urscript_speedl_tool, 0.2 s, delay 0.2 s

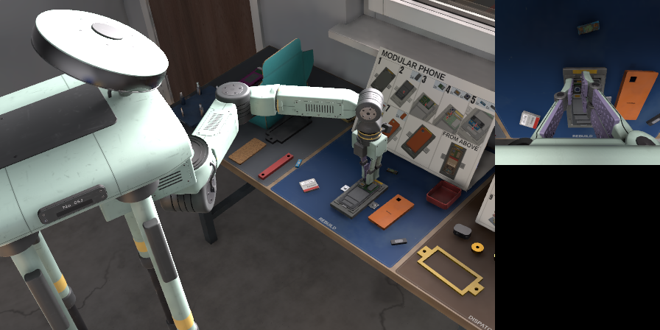R 188 1272 1340, -1 100 0, 66 1 -75, 13. Base. Camera 1315, -9 66 74, 99 13 0

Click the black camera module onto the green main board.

speedl(in_tool([0.000, 0.000, 0.026, 0.00, 0.00, 0.00]), a=5)
rq_move(236)
set_base([0.000, 0.000, 0.00])
